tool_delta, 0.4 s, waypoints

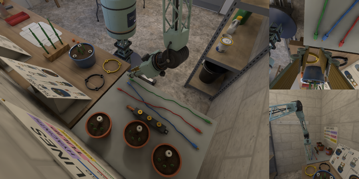R -19 646 516, -55 76 35, -55 -1 -84, 32. Camera 734, -1 86 52, 100 1 0

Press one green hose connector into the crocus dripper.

R503500502502503500500
